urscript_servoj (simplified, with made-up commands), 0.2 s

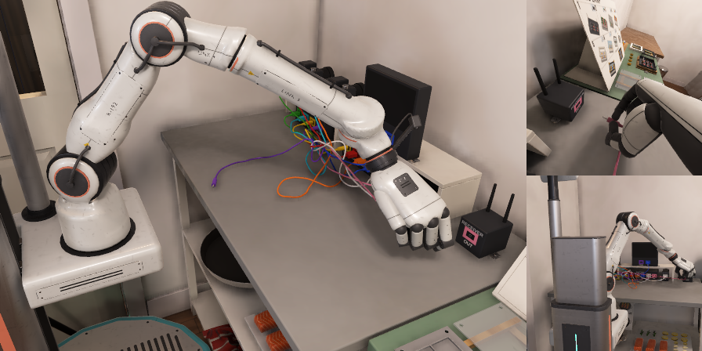R joints 28 30 90 -58 43 93, 676 -414 904, 33 -2 -95, -5 -100 1, 0, tips 25 54 155, 26 78 157, 9 64 89, -14 61 80, -31 59 72. Torso joints 436. Base. Camera 55 -946 1504, 36 78 -51, 91 -42 -1
servoj([0.4870, 0.5204, 1.5704, -1.0157, 0.7443, 1.6268])
rq_move(255)
set_thumb([0.025, 0.054, 0.155])
set_index([0.026, 0.078, 0.157])
set_middle([0.009, 0.064, 0.089])
set_ring([-0.014, 0.061, 0.080])
set_little([-0.031, 0.059, 0.072])
set_torso([0.436])
set_base([0.000, 0.000, 0.0000])

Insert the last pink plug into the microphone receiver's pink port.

servoj([0.4950, 0.6236, 1.4208, -0.9579, 0.7508, 1.5261])
rq_move(254)
set_thumb([0.029, 0.084, 0.136])
set_index([0.033, 0.050, 0.136])
set_ring([-0.015, 0.061, 0.080])
set_little([-0.030, 0.059, 0.073])
set_base([0.000, 0.000, -0.0002])
